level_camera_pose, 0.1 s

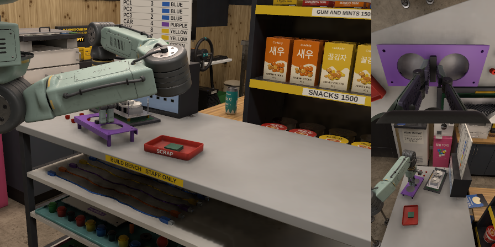R -235 341 1195, 0 100 0, -62 0 78, 14. Base. Camera 400, 1 29 96, 100 -4 0
R441585549500600500438500578014 B500500500

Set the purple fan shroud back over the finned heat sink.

R441584549500600500438500578000
